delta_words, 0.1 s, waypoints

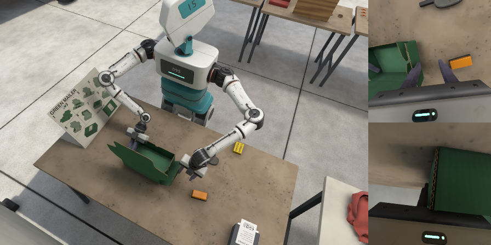R -281 1188 623, -39 56 -73, 88 -1 -47, 10. L 56 1122 494, -21 97 10, 85 24 -46, 59. Base. Camera 1220, 3 80 60, 100 -4 0

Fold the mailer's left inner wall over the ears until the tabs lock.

R left 7 down 6 near 2 tipnear 2 tipleft 2 close 1 L left 45 up 25 away 6 tipnear 3 ccw 1 tipleft 4 open 6 B500500500
